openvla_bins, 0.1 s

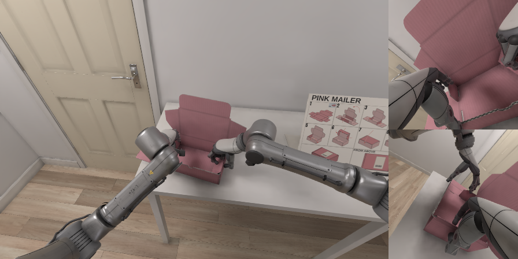R 106 141 733, 0 73 68, -90 -30 33, 10, tips 17 32 122, 18 68 123, 7 48 75, -11 44 69. L -84 90 755, 2 65 76, -17 75 -64, 104, tips 9 11 133, 25 -112 135, 6 -115 132, -11 -113 131. Base. Camera 645, 0 -74 -67

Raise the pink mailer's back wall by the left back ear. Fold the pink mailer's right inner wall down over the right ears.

128 128 128 128 128 128 0 128 129 128 128 127 128 128 128 128 128 128 128 128 128 128 128 128 128 254 128 125 129 128 129 128 128 127 127 128 129 128 128 128 128
